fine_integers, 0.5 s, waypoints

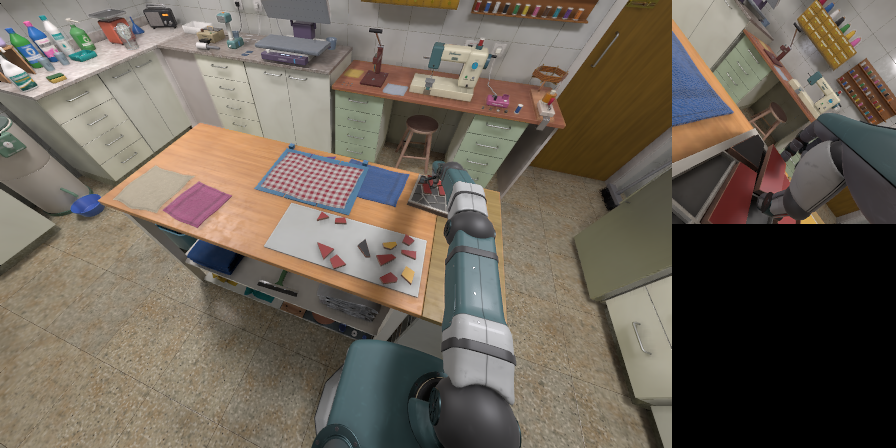R 898 51 45, 25 -8 -97, 96 17 23, 30, tips 15 14 124, 15 75 125, 6 43 70. Base. Head 19 53. Camera 10 198 772, 57 20 -80, 33 -94 0
89780,5126,4494,18758,22061,1445,3032,1500,1364,12408,1487,7451,12536,640,4340,6987,0,0,0,3374,9264

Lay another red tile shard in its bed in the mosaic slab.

89758,5125,5935,18756,22064,1439,3582,1494,1028,12413,1484,7861,12541,641,4342,7020,-4,1,-3,3371,9263
